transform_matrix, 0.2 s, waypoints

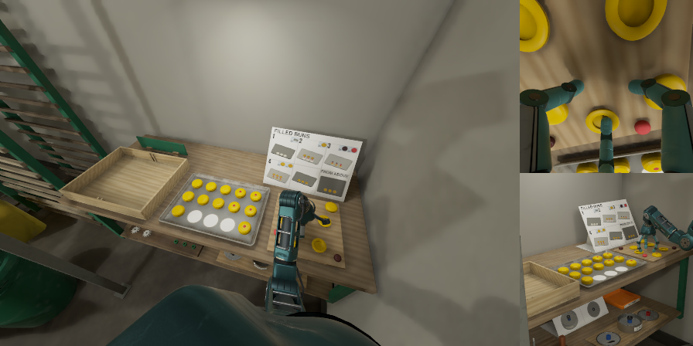R 449 219 833, 0 1 -100, -97 23 0, 70, tips 0 -43 152, 37 21 152, -37 22 153. Base. Head 47 45. Camera 85 60 1518, 48 52 -71, 74 -68 0
matrix: -0.232 -0.973 -0.002 0.449 -0.973 0.232 0.010 0.219 -0.009 0.004 -1.000 0.833; gripper: 0.070; thumb: 0.000 -0.043 0.152; index: 0.037 0.021 0.152; middle: -0.037 0.022 0.153
base: 0.000 0.000 0.000
head: 0.828 0.787

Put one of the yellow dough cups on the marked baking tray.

matrix: -0.232 -0.973 0.002 0.449 -0.973 0.232 0.001 0.225 -0.001 -0.002 -1.000 0.856; gripper: 0.069; thumb: 0.000 -0.044 0.152; index: 0.038 0.022 0.153; middle: -0.038 0.022 0.152
